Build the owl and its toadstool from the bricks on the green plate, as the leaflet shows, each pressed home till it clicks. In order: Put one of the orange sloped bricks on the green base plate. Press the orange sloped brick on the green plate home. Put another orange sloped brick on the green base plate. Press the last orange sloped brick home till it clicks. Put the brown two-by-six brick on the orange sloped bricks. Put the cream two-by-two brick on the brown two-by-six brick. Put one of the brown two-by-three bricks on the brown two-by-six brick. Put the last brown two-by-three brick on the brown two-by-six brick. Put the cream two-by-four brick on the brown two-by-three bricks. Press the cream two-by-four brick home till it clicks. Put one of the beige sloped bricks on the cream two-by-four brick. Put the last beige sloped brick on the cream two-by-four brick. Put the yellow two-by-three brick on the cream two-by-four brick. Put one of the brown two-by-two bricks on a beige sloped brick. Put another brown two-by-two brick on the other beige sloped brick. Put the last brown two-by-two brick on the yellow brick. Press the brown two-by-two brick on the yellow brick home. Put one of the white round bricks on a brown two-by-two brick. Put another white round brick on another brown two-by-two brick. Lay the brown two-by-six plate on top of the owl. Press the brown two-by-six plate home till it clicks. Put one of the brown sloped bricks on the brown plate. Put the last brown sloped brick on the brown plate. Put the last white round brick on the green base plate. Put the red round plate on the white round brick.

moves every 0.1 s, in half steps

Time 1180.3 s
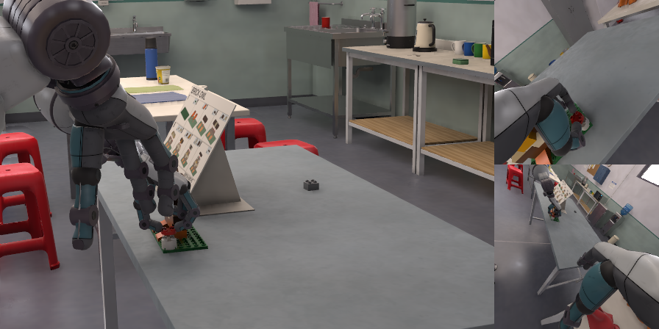C514 R461571472500600500543500590119t521486652i530630654m506630655e358566417 L456633659503600501400503500012t524464634i526420635m509444579e357544743

L500514500
L497508499
L496504498
L501502497
L506502499
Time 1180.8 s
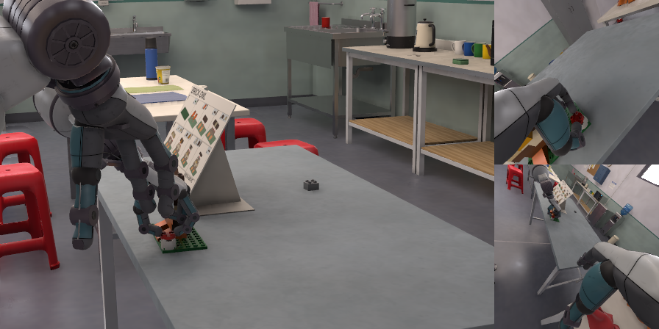C514 R461571472500600500543500590119t521486652i530630654m506630655e358566417 L456636658504600501400503500012t524464634i526420635m509444579e357545743

L505502504
L500504507t501487495i502512495
Lt502482492i503517492
L498506501t502481491i503518491
L499514498
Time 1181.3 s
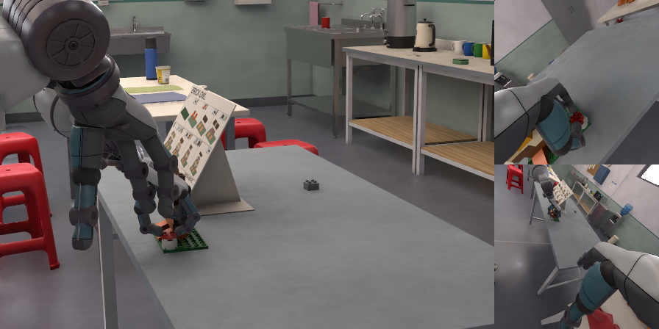C514 R461571471500600500543500590119t521486652i530630654m506630655e358566417 L456636659504600501400504501012t524464634i526420635m509444579e357545743

L499524498e508506498
L499528498
L498530501
L498530501
hold
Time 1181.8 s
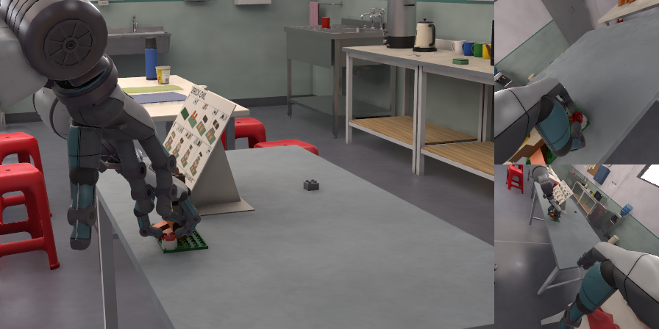C514 R460571471500600500543500590119t521486652i530630654m506630655e358566417 L456637659505600501400505500013t524465632i526419634m509444579e357545743

hold
L497520499501500502500t501485495i502514495
L497512499t501495499i501505499
L500508500t500501500i500501500
L500504500i500499500
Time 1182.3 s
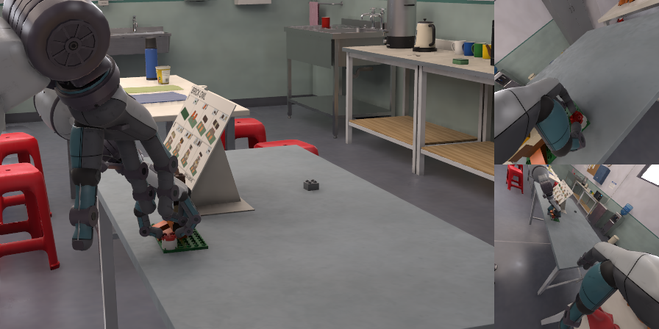C514 R461571471500600500543500590119t521486652i530630654m506630655e358567417 L456637659504600501400504500013t524465632i526419634m509444579e357545743

L500502500t500502500
L499500498i500498500
L499498498t500503500i499496500
Lt500507501i499493501m500501504
Li499493501m500500507
Lm500500507
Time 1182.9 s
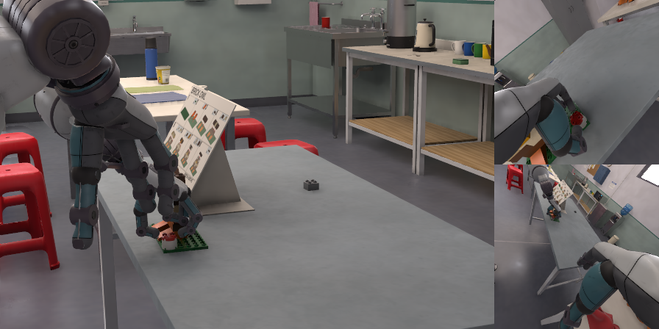C514 R461571472500600500543500590119t521486652i530630654m506630655e358566417 L456637659504600502400504500024t524472633i525412635m509445583e358545743

Lt500502500m500500507
Li500499500m500501506
Lm500501505
hold
Lm500500502
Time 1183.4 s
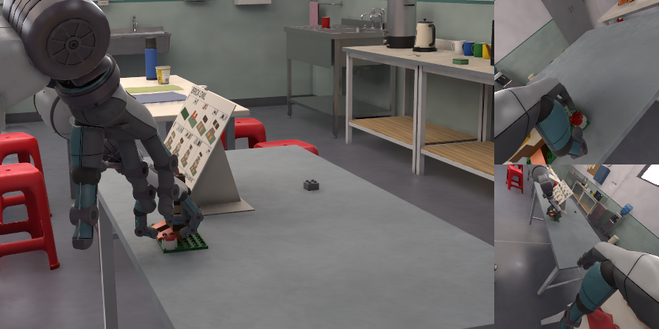C514 R461571472500600500543500590119t521486652i530630654m506630655e358566417 L456637659504600502400504500026t524474633i525410635m509446592e358545743

L498498501
L498492501
L500484500t500502500i499498500
L502466492500500504500t499505506i498495506
L505452481501500509500t497506509i498495508e525476499
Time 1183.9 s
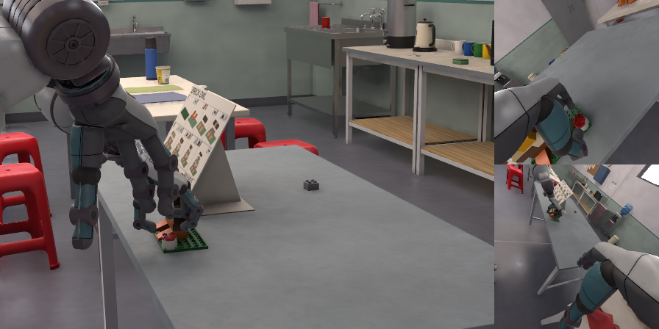C514 R461571472500600500543500590119t521486652i530630654m506630655e358566417 L456632658502600502400502500032t523478637i524406639m509446593e358544743

L507448452500500507500i499496507e546482492
L508454423t499503504i499497504e563498481
L508462403498500501500e580512470
L508466395e589518462
L507472401t501501501e589520457
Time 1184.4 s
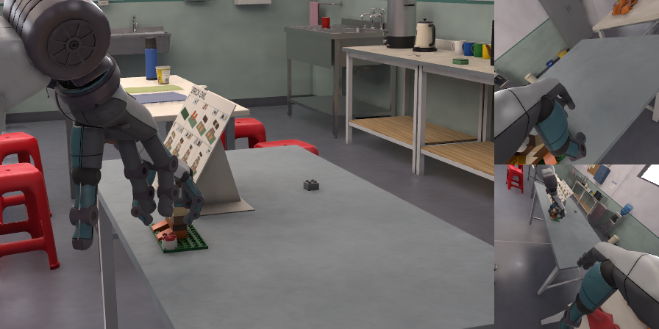C514 R461571471500600500543500590119t521486652i530630654m506630655e358566417 L458621636500600500400500500038t522482643i522402645m509446593e375543738

L507474410e581516457
L506478427498500501500e566510461
L504484444e550508471
L502492471e528504484
L501498490
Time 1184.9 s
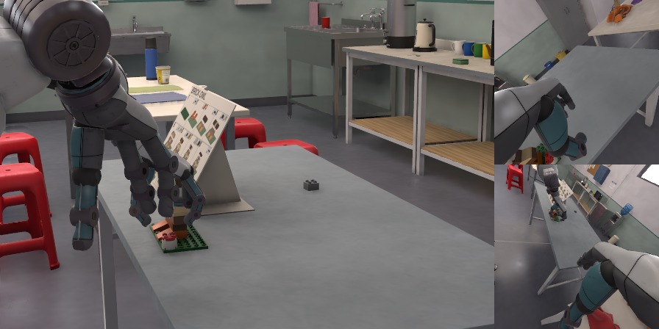C514 R461571471500600500543500590119t521486652i530630654m506630655e358566417 L459616621499600500400499500039t523483643i522402645m509446593e391546729

L500500500
hold
hold
hold
hold
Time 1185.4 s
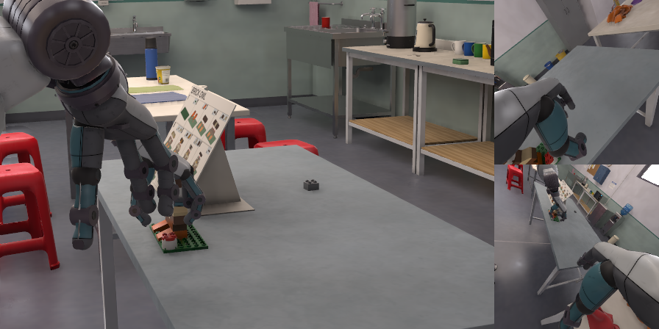C514 R461571472500600500543500590119t521486652i530630654m506630655e358567417 L459616621499600500400499500039t523483643i522402645m509446593e391546729

hold
hold
hold
hold
hold
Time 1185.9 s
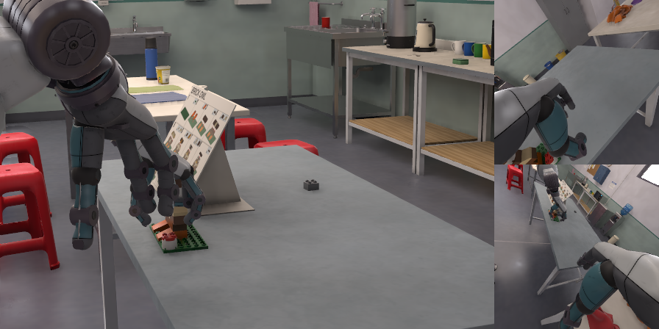C514 R461571472500600500543500590119t521486652i530630654m506630655e358567417 L459616621499600500400499500039t523483643i522402645m509446593e391546729

done
